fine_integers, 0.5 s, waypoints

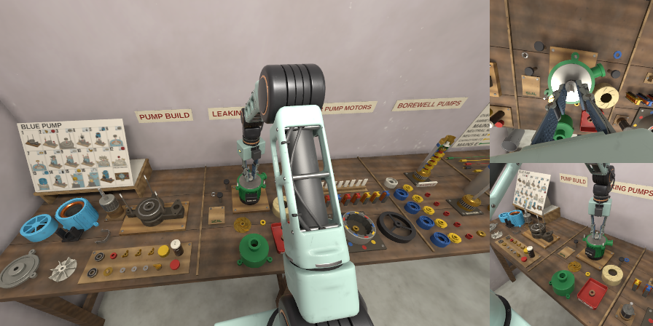R 595 -20 167, 0 0 -100, 29 -96 0, 24. Base. Camera 2 119 779, 73 -14 -66, -19 -98 0
59542,-2031,16659,31066,4626,-29,2392,0,0,0

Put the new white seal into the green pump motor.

59537,-2029,15725,31066,4625,-29,1406,-13,0,0
